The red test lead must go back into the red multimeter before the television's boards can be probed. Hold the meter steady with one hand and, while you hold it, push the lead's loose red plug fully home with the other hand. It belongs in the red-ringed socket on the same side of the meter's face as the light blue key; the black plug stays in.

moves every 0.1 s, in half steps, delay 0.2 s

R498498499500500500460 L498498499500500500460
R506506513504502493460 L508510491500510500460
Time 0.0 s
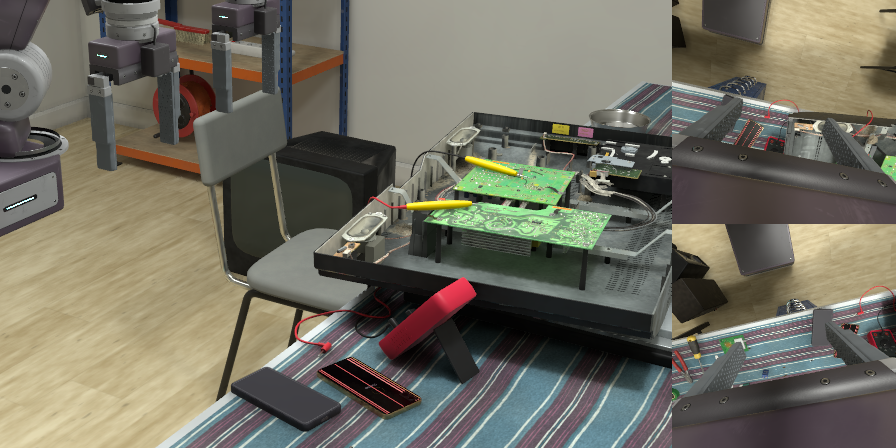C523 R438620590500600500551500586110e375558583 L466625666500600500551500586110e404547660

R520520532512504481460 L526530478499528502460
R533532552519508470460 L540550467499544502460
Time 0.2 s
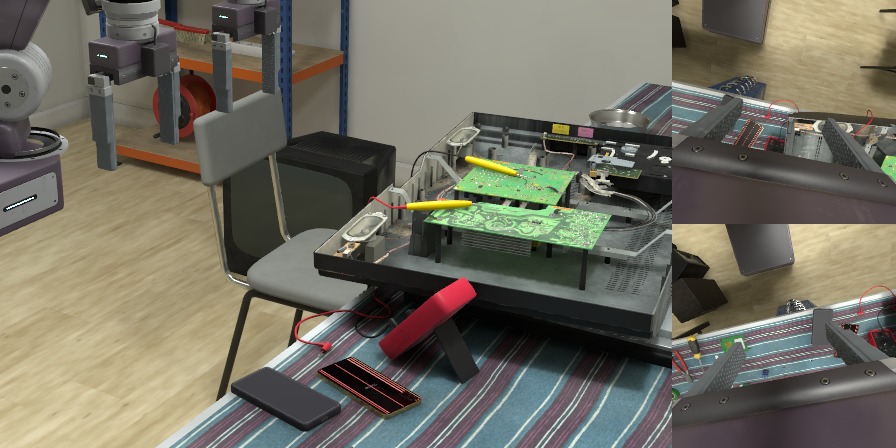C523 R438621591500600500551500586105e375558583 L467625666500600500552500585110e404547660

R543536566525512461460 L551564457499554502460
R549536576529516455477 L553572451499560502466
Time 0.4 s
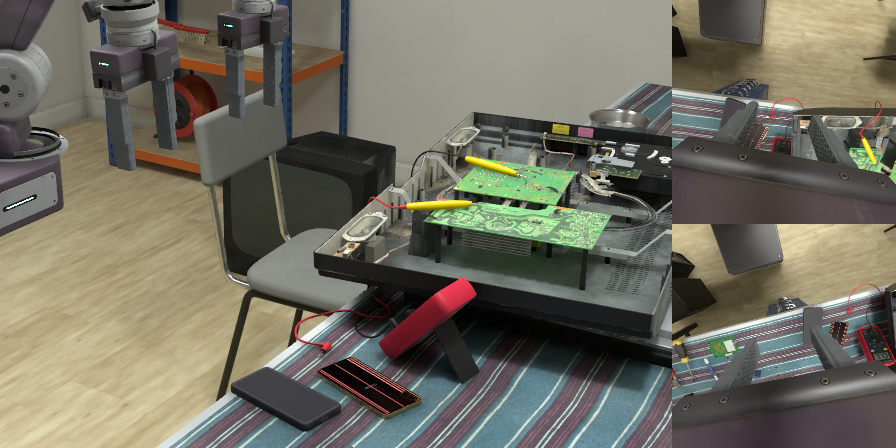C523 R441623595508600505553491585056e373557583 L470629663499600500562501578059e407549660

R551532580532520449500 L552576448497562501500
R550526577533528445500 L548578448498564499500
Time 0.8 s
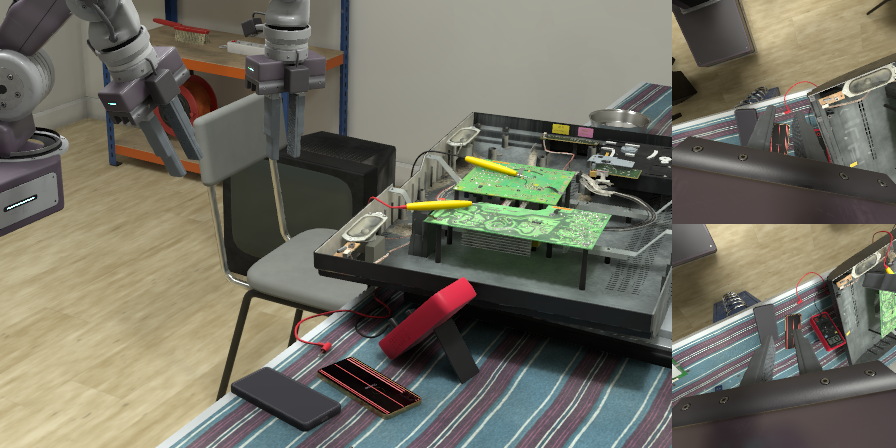C523 R452631611541589521554458572027e365552584 L482645653496600500589504545025e421557657

R534504536523532453500 L534566455498554496500
R527500524516530456500 L529562459498550496500
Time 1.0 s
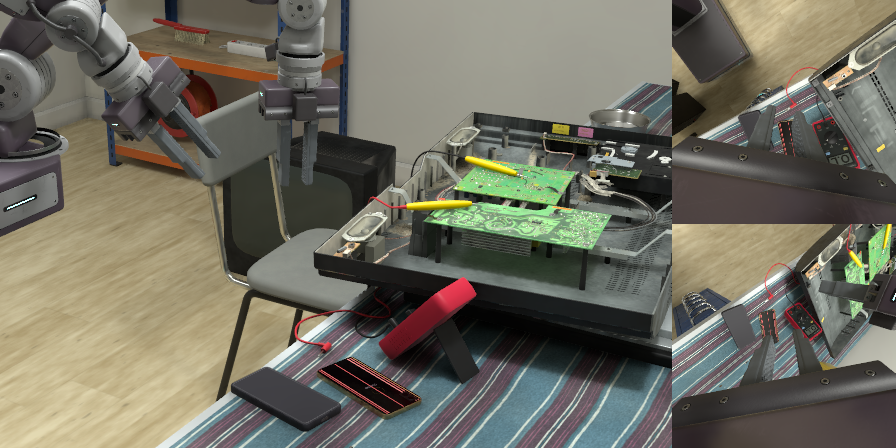C523 R457634618561576524552439560027e362551586 L486653648496600500597504523025e428562654

R522498521512532455500 L529562459498550496500
R514498519509530456500 L529562459499550494500
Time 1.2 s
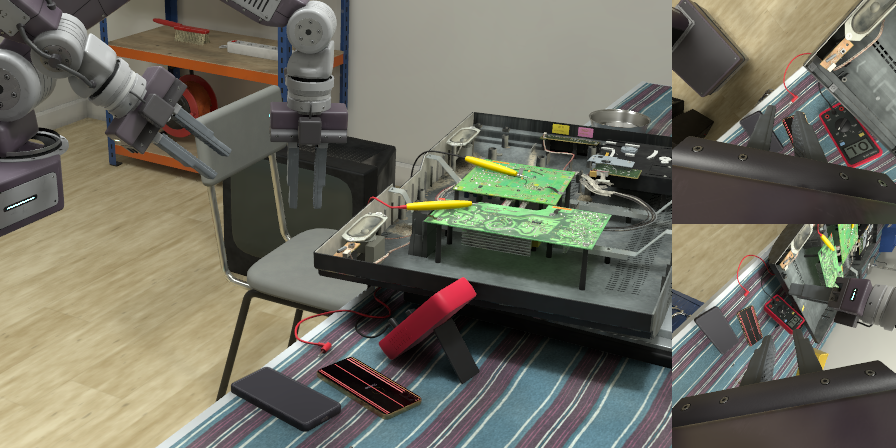C523 R461634621574564521548427549027e362551588 L490660643497600500600503505025e432567651

R506498516507526459500 L523554465499546494500
R502496515503520466500 L517544470499538494500
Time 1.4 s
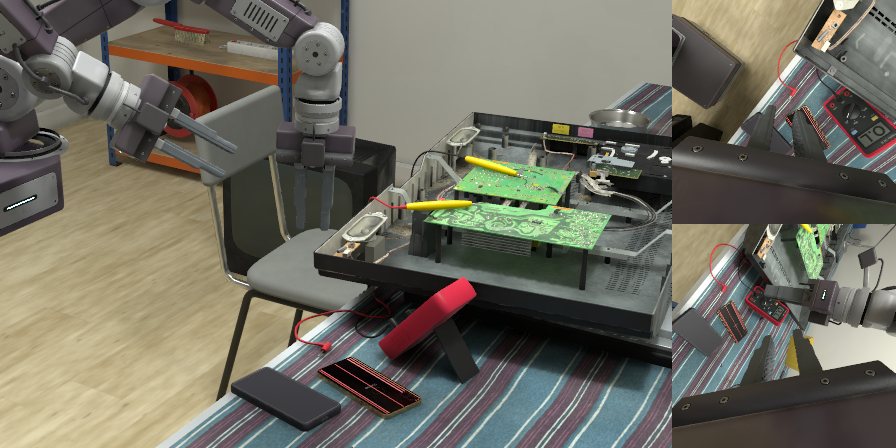C523 R463634623585550514541419541027e364553593 L493667639497600500599503486025e436572649

R497496508500512478500 L510524480500524496500
R496496502
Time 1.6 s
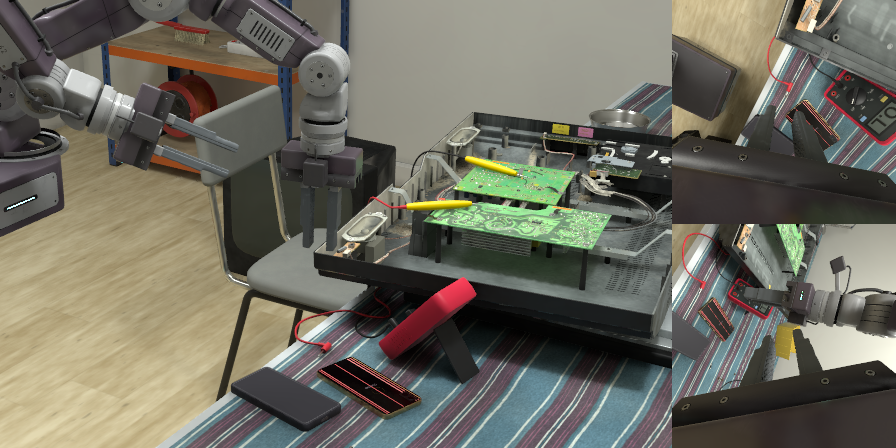C523 R464634624591541509535414537027e367557598 L495672636498600500597502474025e439577647

hold
R498498499501500498500
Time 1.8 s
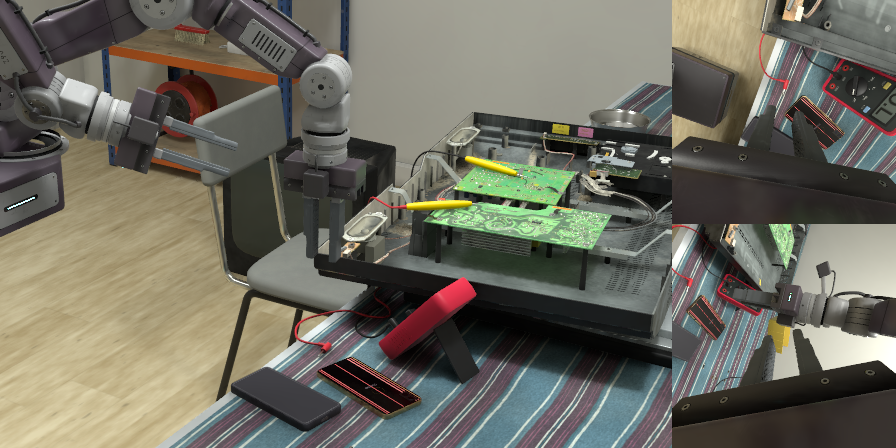C523 R464634626595532504529411536027e369559603 L496675634500600500593501464025e440579645

R498498499
hold
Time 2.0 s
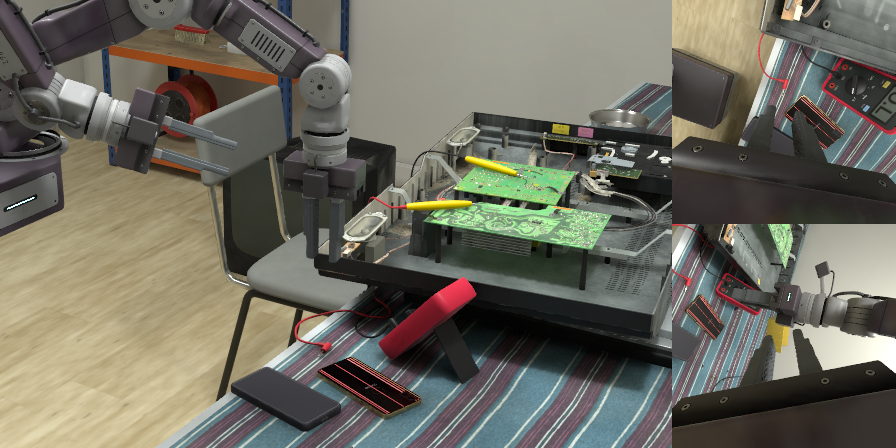C523 R464634626595532504529411535027e369559603 L496675634500600500593500464025e440579645

hold
hold
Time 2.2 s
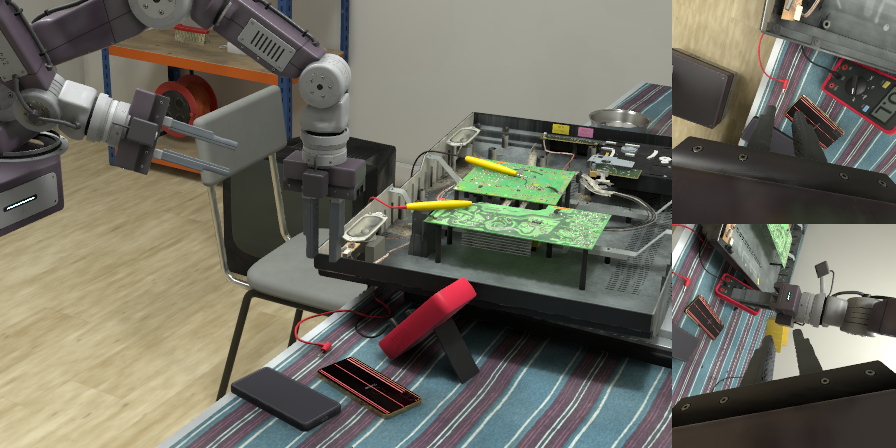C523 R464634626595532504528411535027e369560603 L496675634500600500593500464025e440579645

R494496498 L496496500
hold
L496496500
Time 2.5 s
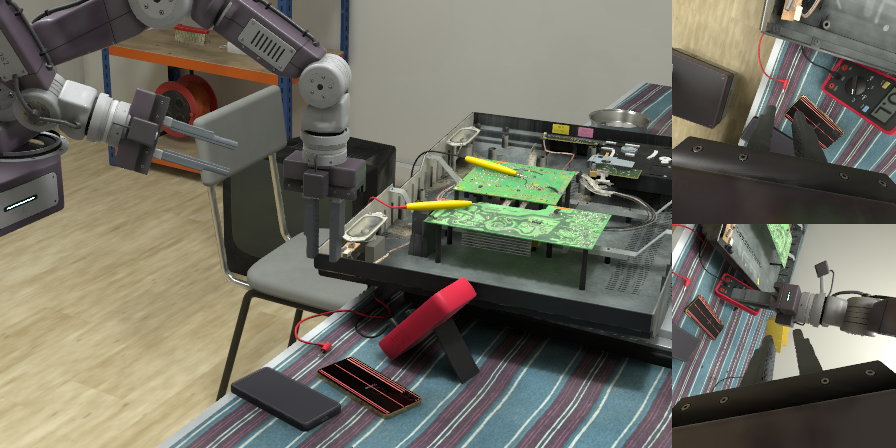C523 R464634626595532504528411535027e369560603 L496675634500600500593500464025e440579645

hold
hold
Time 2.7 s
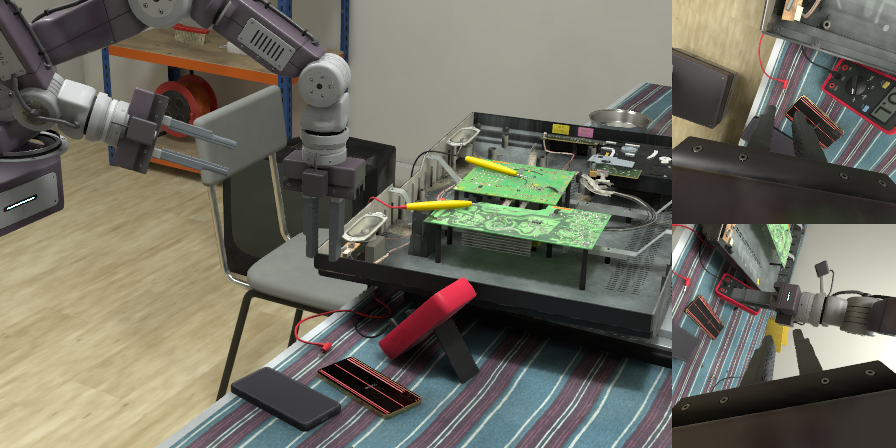C523 R464634626595532504528411535027e369559603 L496675634500600500593500464025e440579645

hold
R496504500e500506500 L498504499e502506501
R496516500e500518500 L498516499e502518501
R497530498e500532500 L497530501e499532502
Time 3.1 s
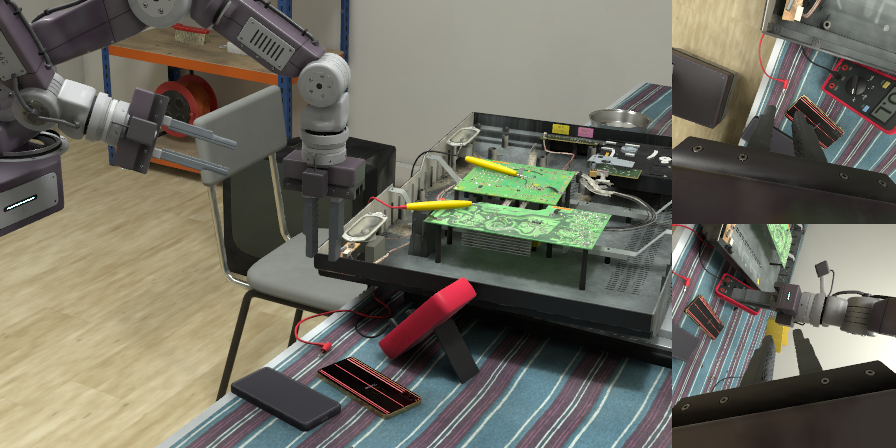C523 R464634626595532504528411535027e369559603 L496675634500600500593500464025e440579645

R498542499e502542501 L497542501e502542501
R498552499e507550504 L498550499e503548499
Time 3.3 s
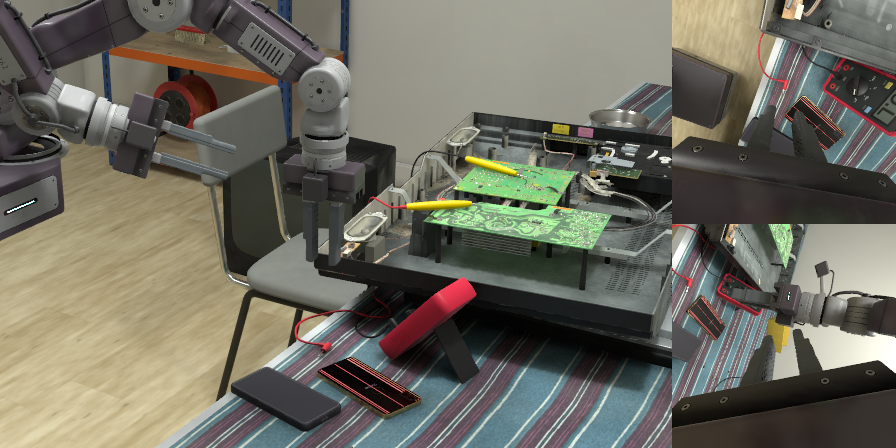C523 R464635626595532504528411535027e369561603 L496677634500600500593500464025e440580645

R497548501e505546503 L497546498e502546501
R496542500e500542500 L496540500e500542500
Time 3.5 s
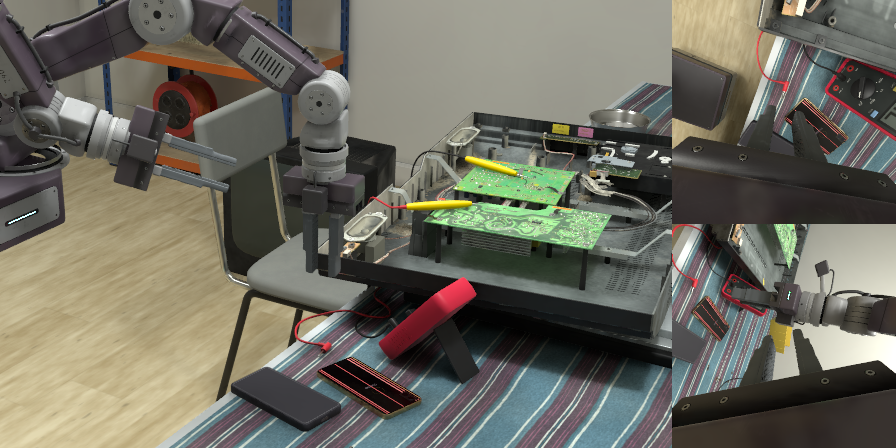C523 R464641625595532504528411535027e369565603 L496683634500600500593500464025e440585645

R496538500e498540499 L496538500e499540502
R497538498e498542499 L498538499e502542501
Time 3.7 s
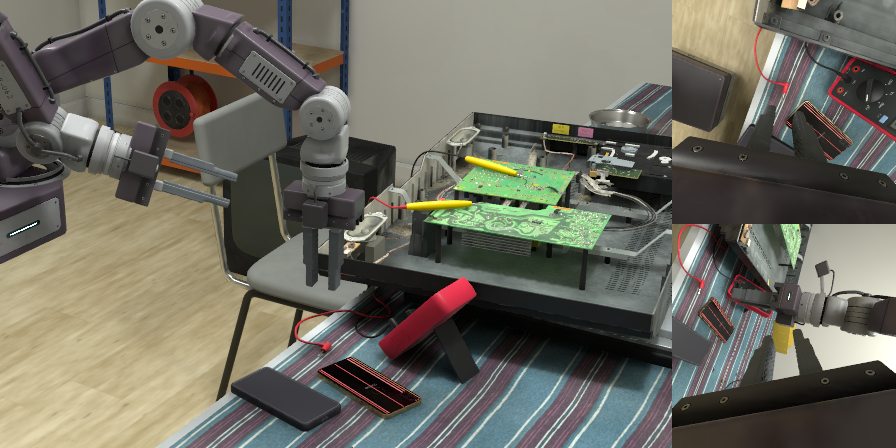C523 R464647626595532504528411535027e370571604 L496688634500600500593500464025e440590645

R498538499e500542500 L498538499e502544501
R498538499e500542500 L498540499e502542501
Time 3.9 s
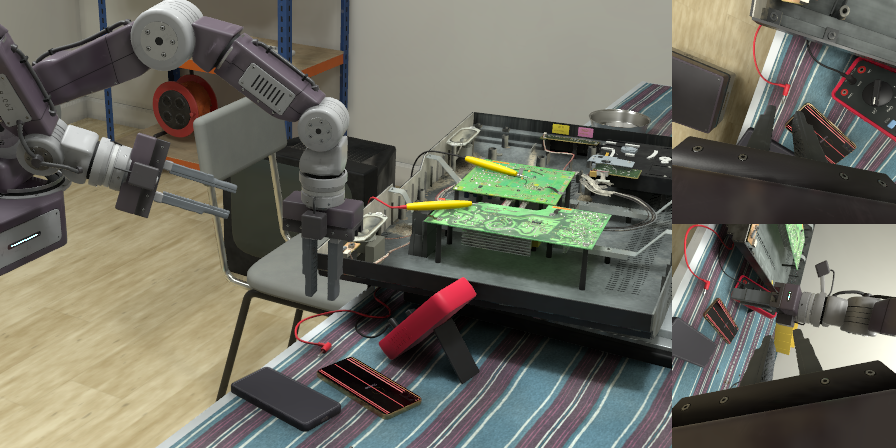C523 R463651626595532504528411535027e370575604 L496692634500600500593500464025e440594645

R497538501e500540500 L497538501e499540502
R497538501e500540500 L497538501e499540502
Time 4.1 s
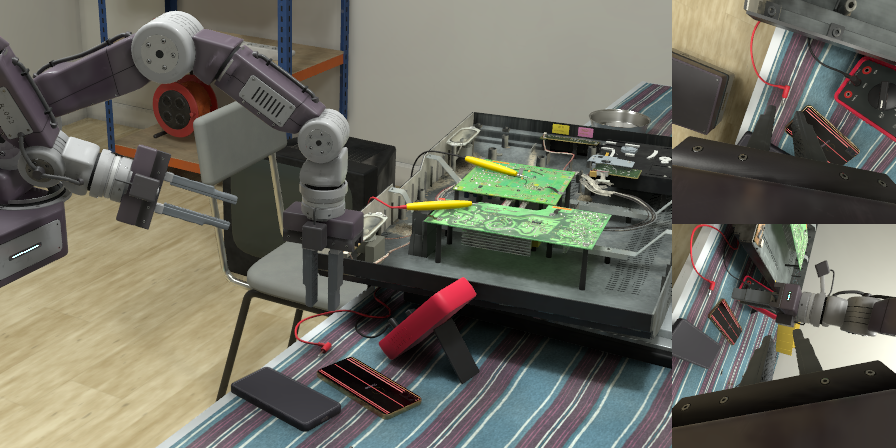C523 R464656625595532504528411535027e370579603 L496697634500600500593500464025e440598645

R497540501e500542500 L498538499e500542500
R497540498e500542500 L498540499e500544500
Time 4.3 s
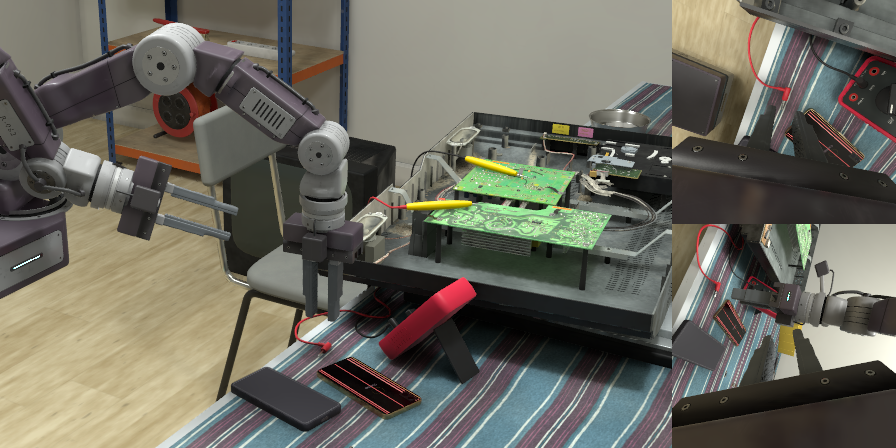C523 R464660626595532504528411535027e370584603 L496701634500600500593500464025e440603645

R497536498e497540498 L498536499e499540502
R498526499e492534495 L497526501e496536502
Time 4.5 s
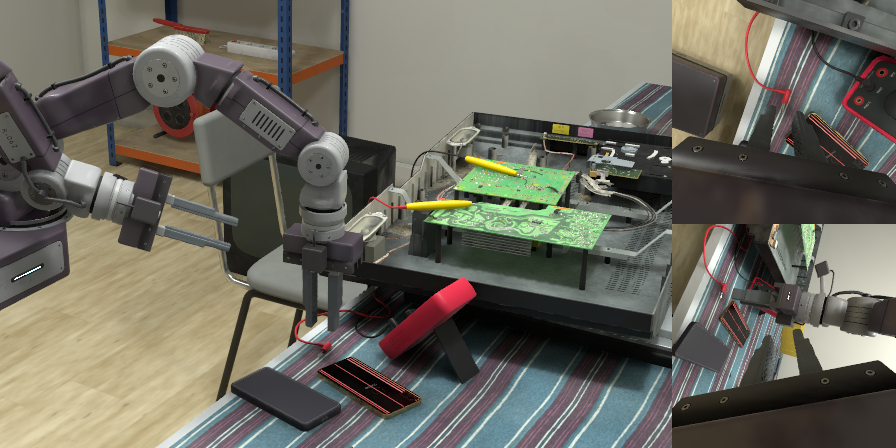C523 R464664626595532504528411535027e370588604 L496705634500600500593500464025e440607645

R497514501 L496512500
hold
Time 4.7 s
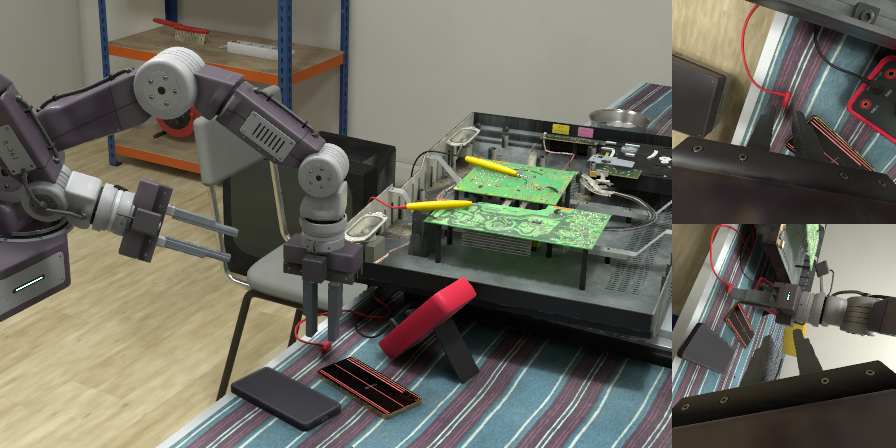C523 R464668625595532504528411535027e370592603 L496709634500600500593500464025e440611645

hold
hold
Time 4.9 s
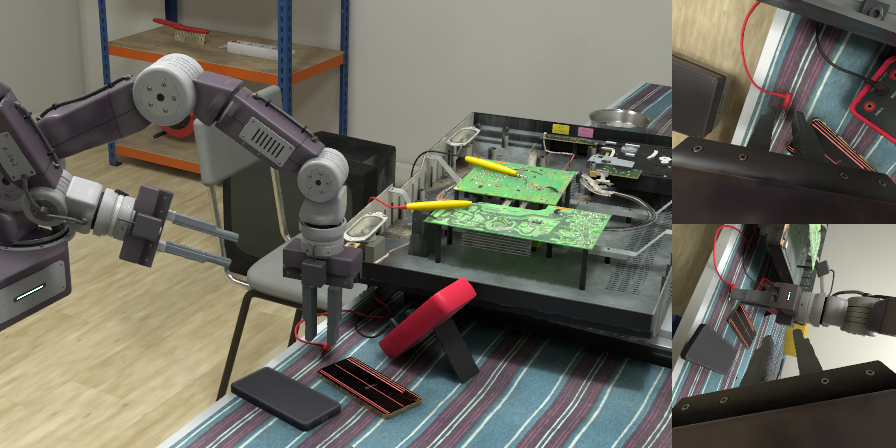C523 R464669626595532504528411535027e369595603 L496710634500600500593500464025e440614645

hold
R498498499 L498498499
L498500499
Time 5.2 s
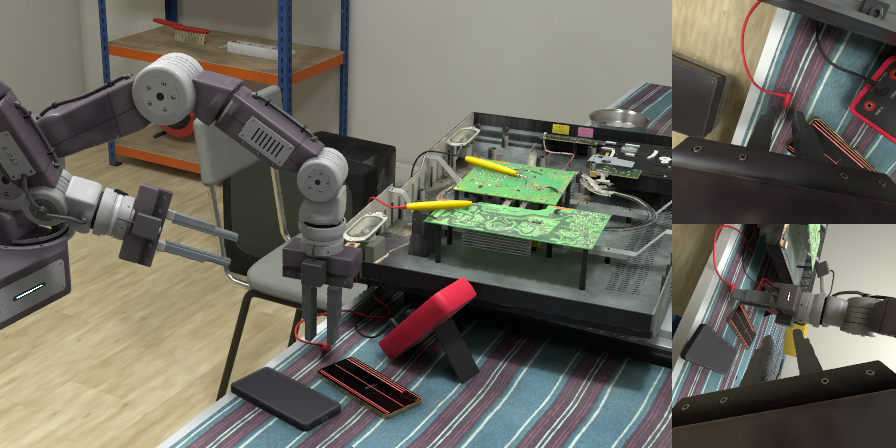C523 R464669626595532504528411535027e369595603 L496710634500600500593500464025e440614645

L500512500500506500500
L500520500498510499500
L499524502498508499500
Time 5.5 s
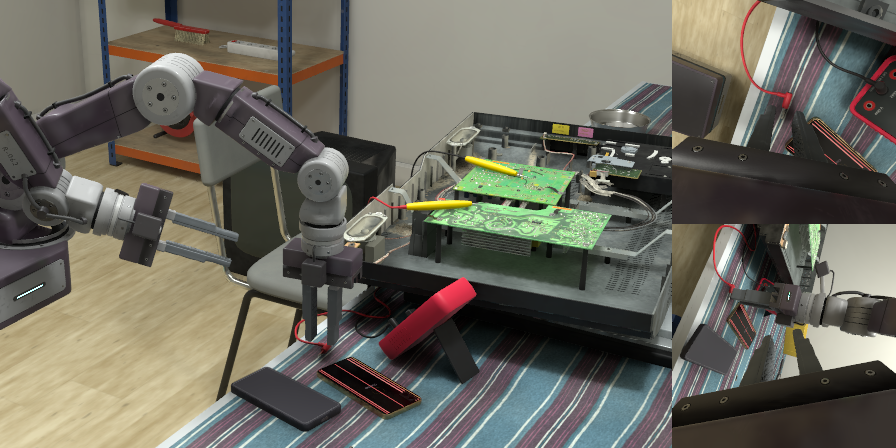C523 R464669626595532504528411535027e369595603 L496710634500600500593500464025e440614645

L497520501500504500500
L498516499
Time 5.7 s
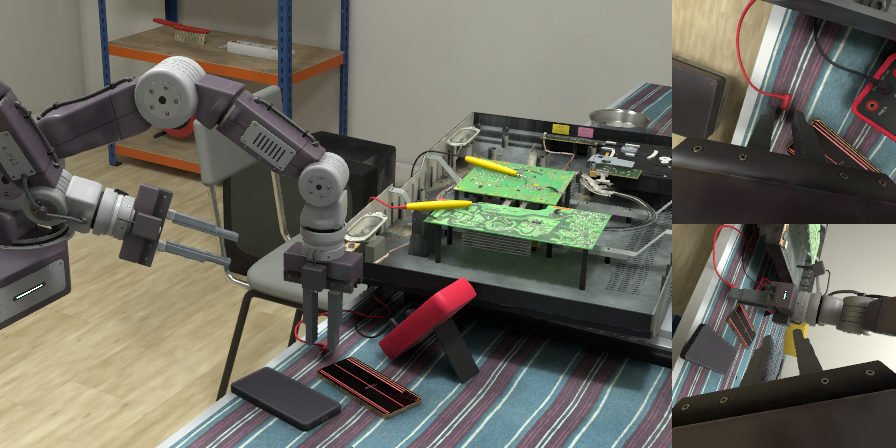C523 R464669626595532504528411535027e369595603 L496713634500600500592500461025e441615645

L498512499
hold
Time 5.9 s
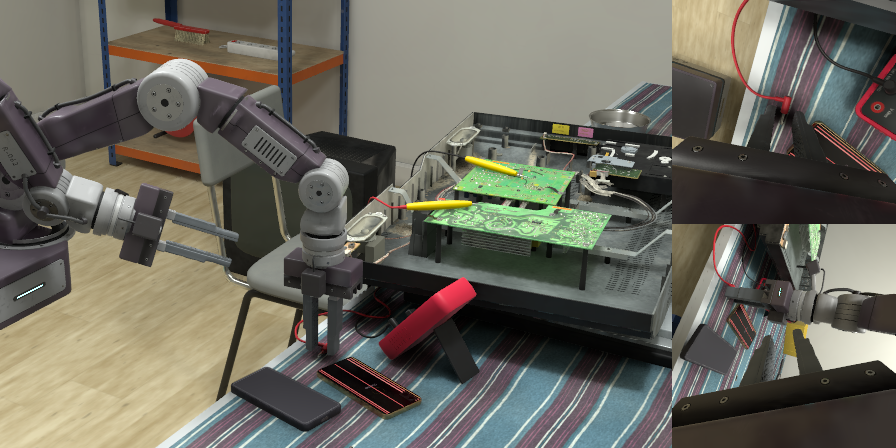C523 R464669626595532504528411535027e369595603 L496715634500600500591500459025e441616645

hold
hold
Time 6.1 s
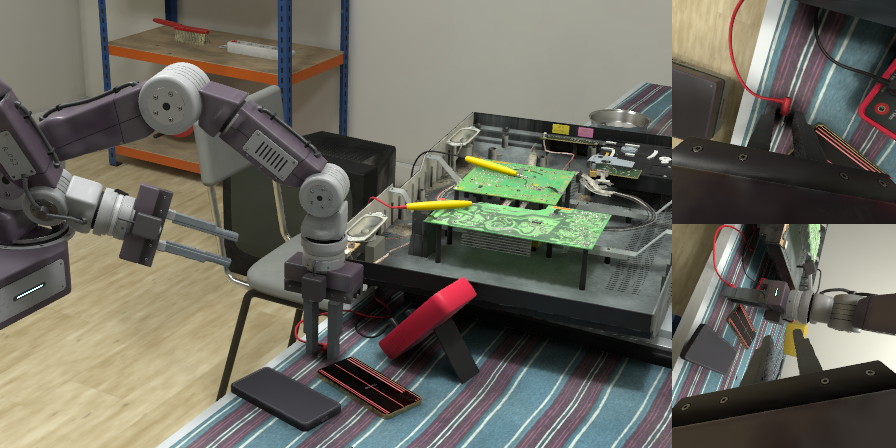C523 R464669626595532504528411535027e369595603 L496717634500600500591500459025e442617645

L498498499500500500475
hold
hold
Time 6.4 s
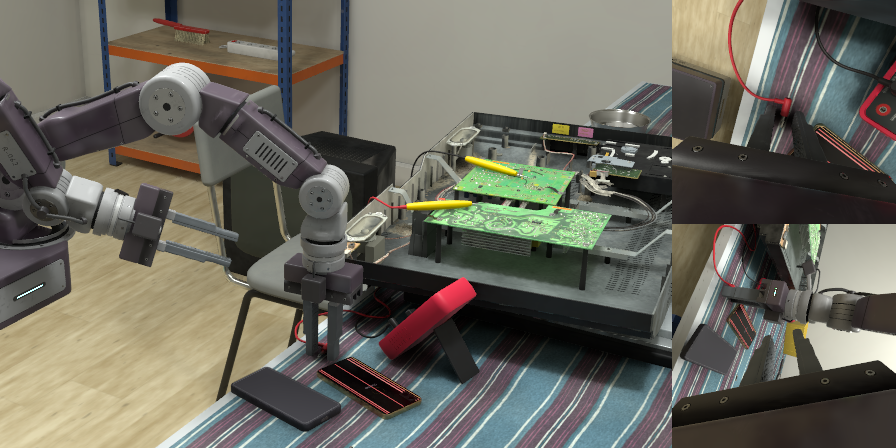C523 R464669626595532504528411535027e369595603 L496717634500600500591500459025e442617645

hold
hold
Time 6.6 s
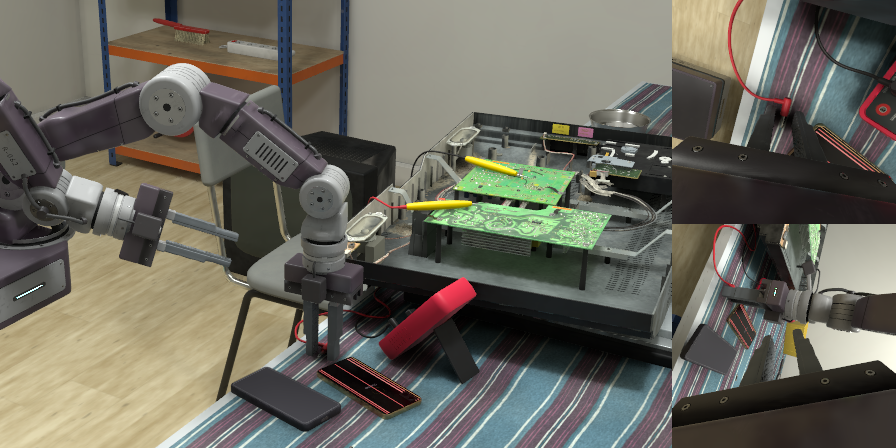C523 R464669626595532504528411535027e369595603 L496717634500600500591500459025e442618645

hold
hold
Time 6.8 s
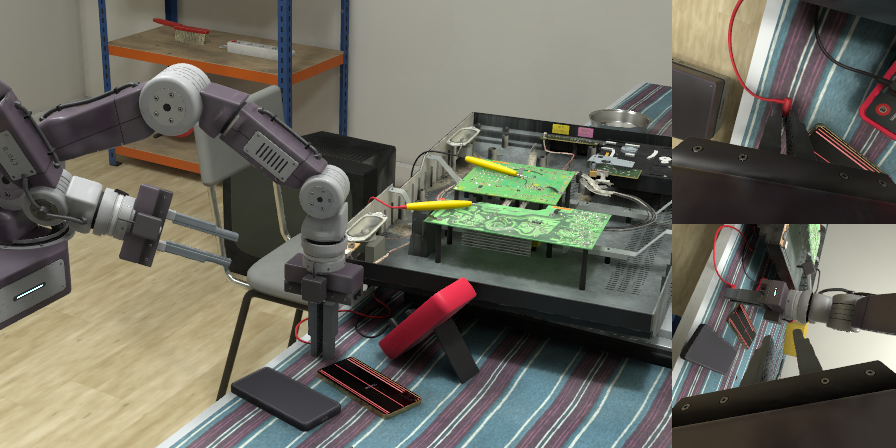C523 R464669626595532504528411535027e369595603 L496717634500600500591500459009e442618645

hold
R497498501 L496468500498496499500
R498496503500502500500 L490438501496490502500
R496496507 L477422499490470508500
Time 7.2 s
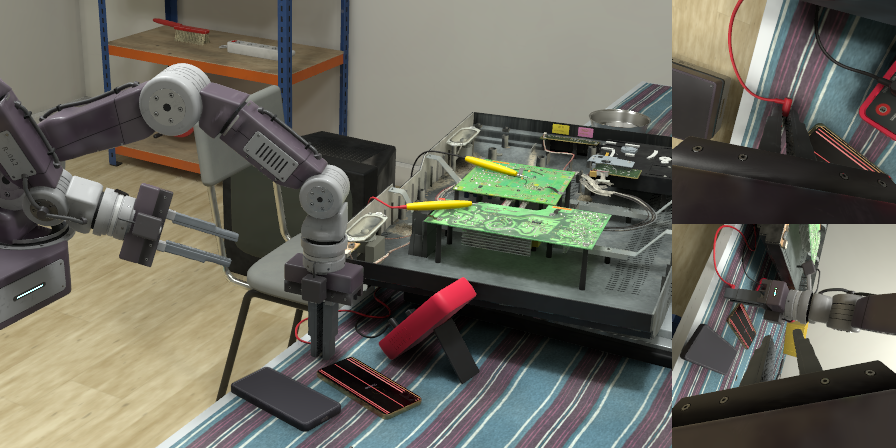C523 R464669626595532504528411535027e369595603 L496717634500600500591500459009e442618645

R496496507500502500500 L463422498483448515500
R498496506500502500500 L455420493480436520500
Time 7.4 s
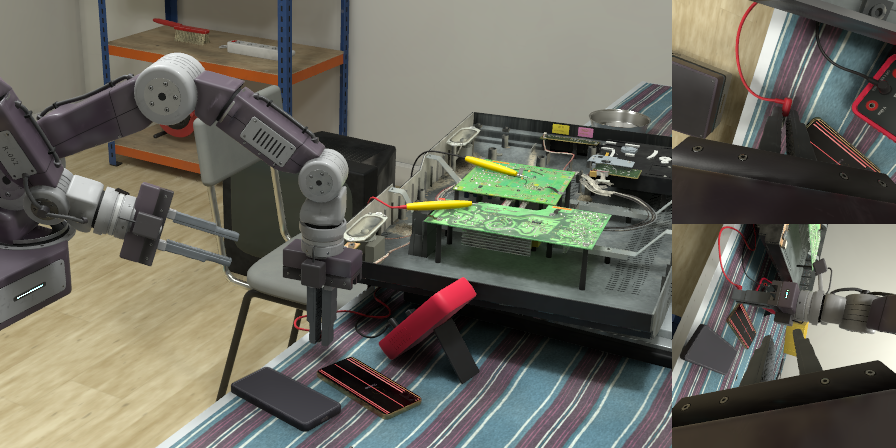C523 R464669626595532504529411535027e369595603 L495709634499600498593500464009e440614646

R498496506500502500500 L454420487480432523500
R497496505500502500500 L454418480483432527500
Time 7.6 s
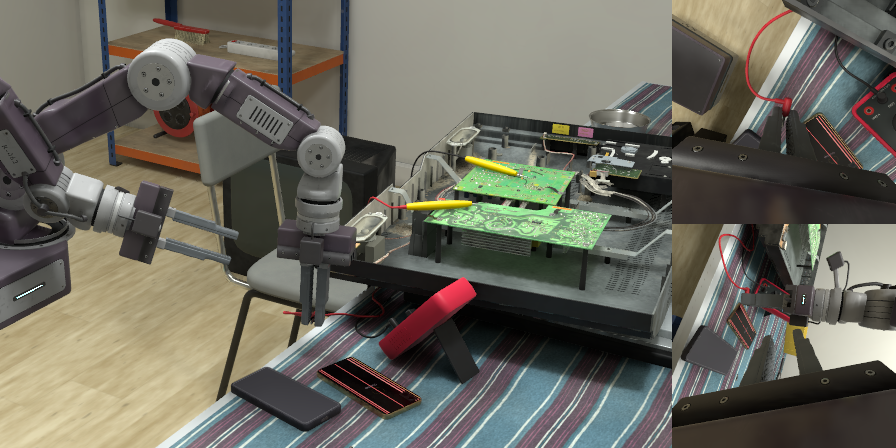C523 R464669627595532503529411535027e369595604 L491701634495599490599504485009e437609648

R497496505500502500500 L455418474483434530500
R500496504500502500500 L456418469486434534500
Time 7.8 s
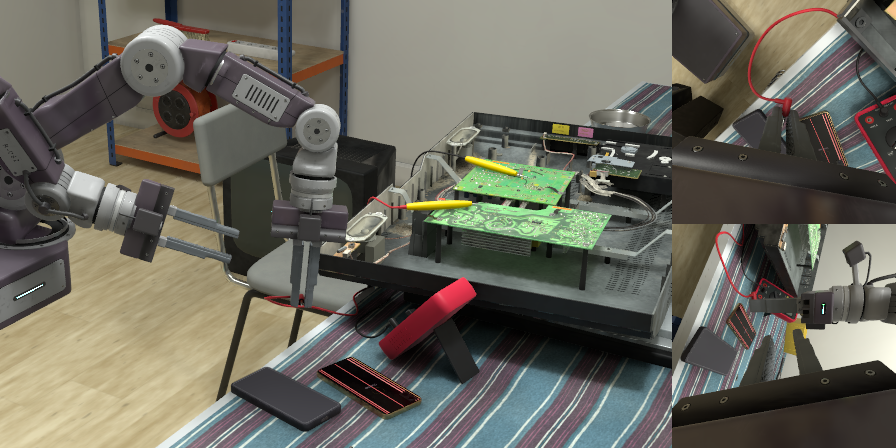C523 R464669628595532502529411535027e369595604 L487693632490598482599511509009e435605651

R500498504500502500500 L458422466491436537500
R498498503500502500500 L461432465498444537500
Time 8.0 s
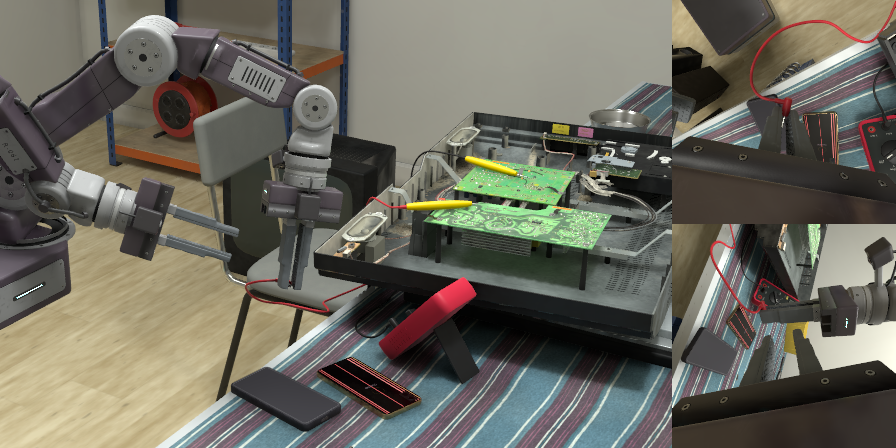C523 R464668628595532501530411534027e368595605 L482684630485595474592523531009e432602653

R498496503500502500500 L464446467503452535500
R498496503500502500500 L471460472508462531500
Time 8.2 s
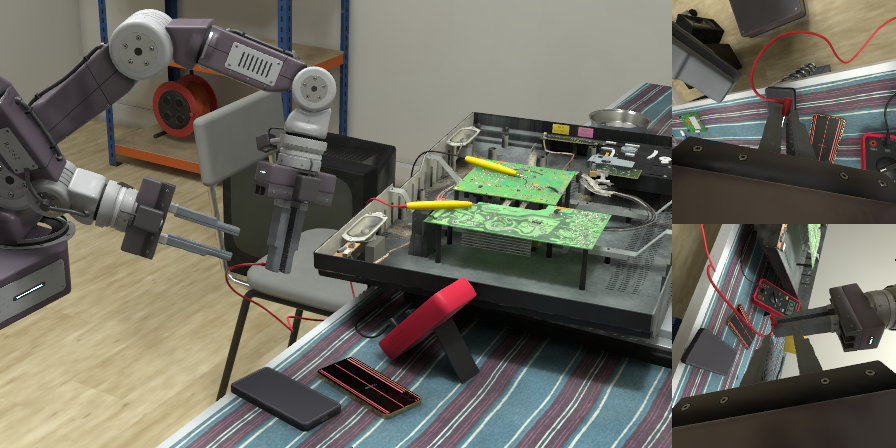C523 R464668629595532501530411534027e368595605 L478676626480592467579535550009e430600654

R498498503 L477472476510472525500
R498498503 L487484487505484515500
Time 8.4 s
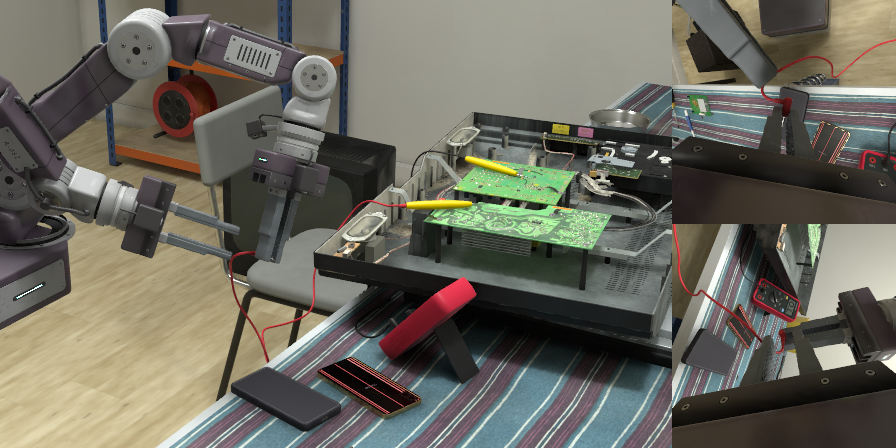C523 R464668629595532500530411534027e368595606 L475671623475590466565542563009e430599653

L493494496501494506500
hold
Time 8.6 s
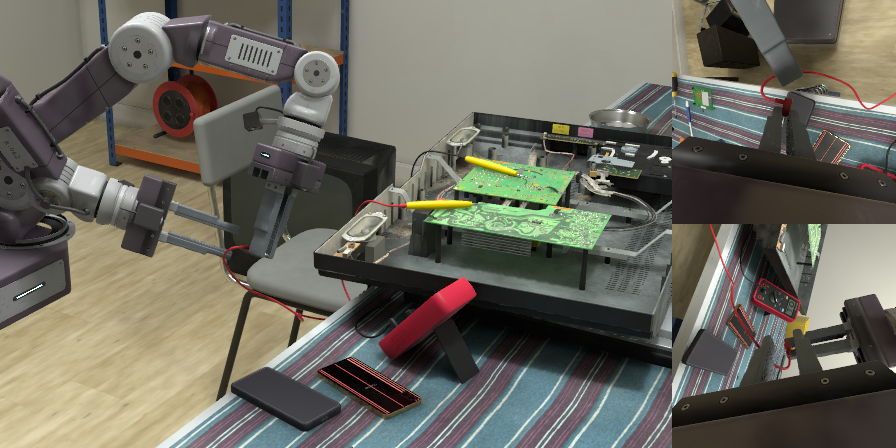C523 R464668630595532499530411534027e368596606 L473669621470589467556545570009e431600652

hold
hold
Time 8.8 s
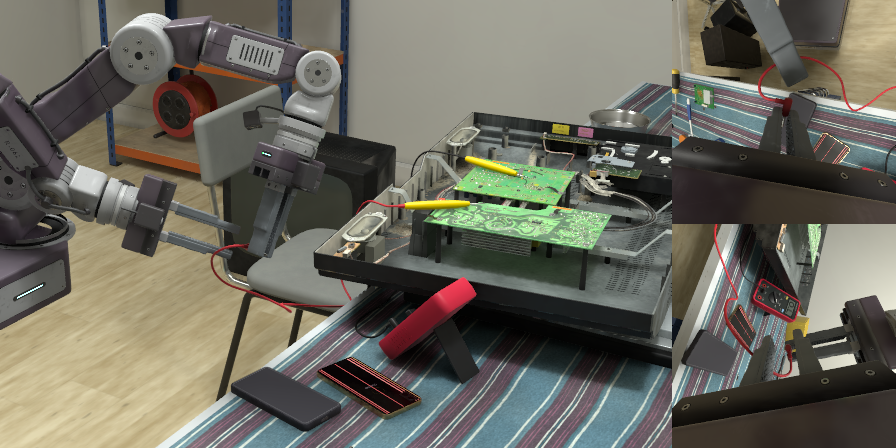C523 R464668630595532500531411534027e368596606 L473669621469589466554545570009e431601652

hold
hold
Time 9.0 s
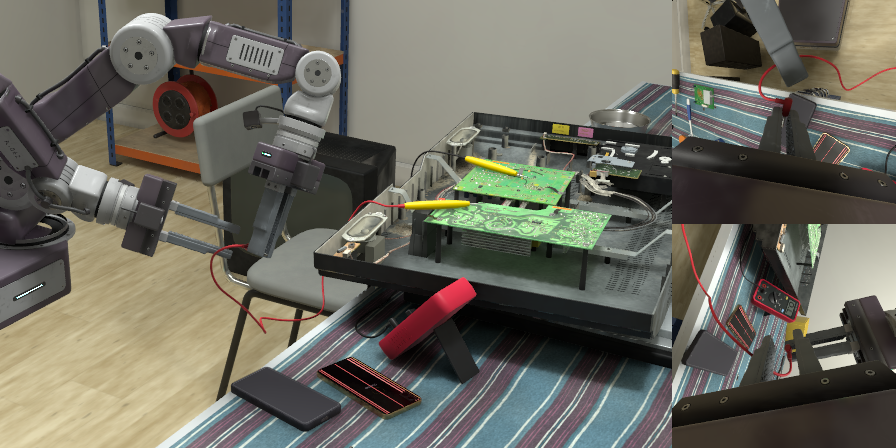C523 R464668630595532500530411534027e368596606 L473669621469589466555545570009e431601652

R507498493
R516498486
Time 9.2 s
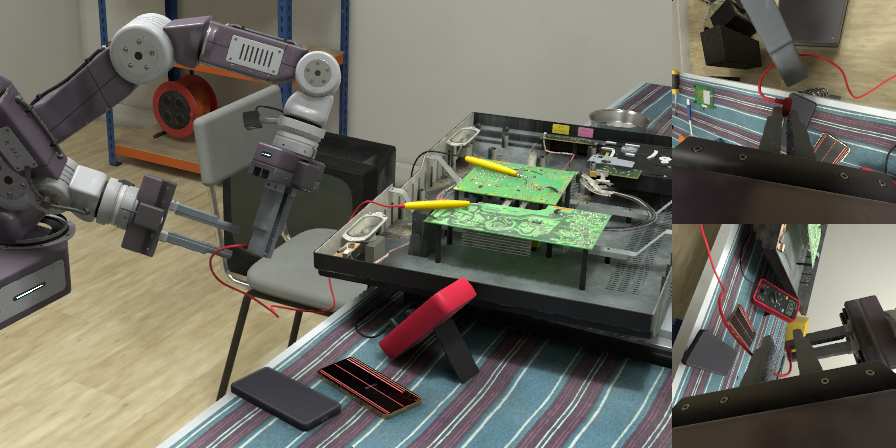C523 R464668630595532500530411534027e368596606 L473669621469589466555545570009e431601652

R520498484
R518498483
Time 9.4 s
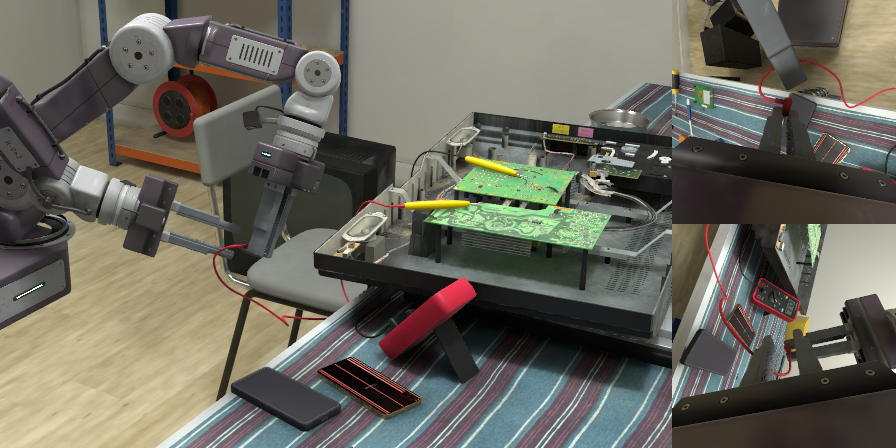C523 R465668629595532499530411534027e369596606 L473669621470589466555545570009e431601652

R516498486
R512498489
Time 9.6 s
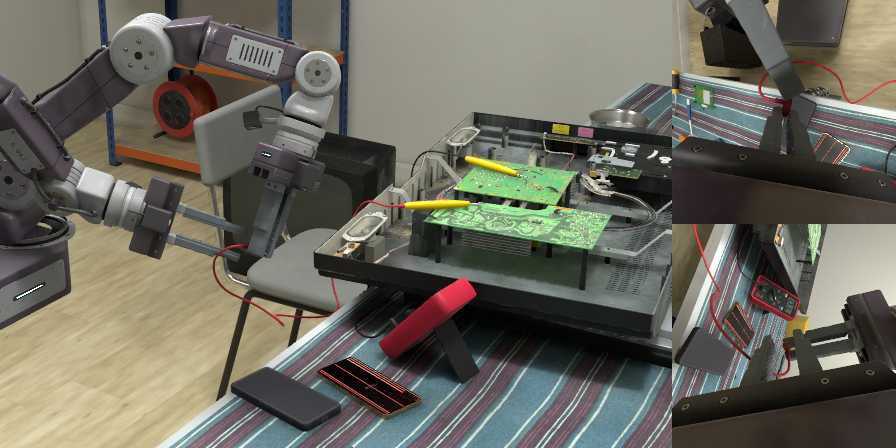C523 R468668627595532499531411534027e370596605 L473669621470589466555545570009e431601652

R504498493
hold
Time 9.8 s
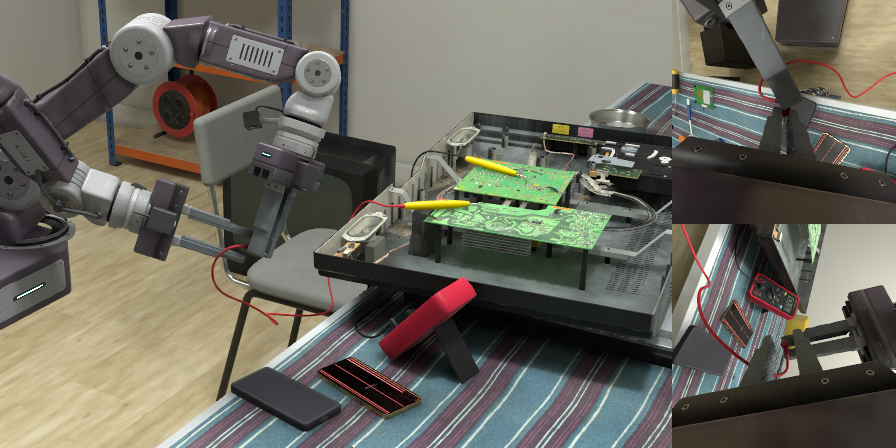C523 R469668626595532500531411534027e371596604 L473669621470589466555545570009e431601652

hold
R498498499500500500474
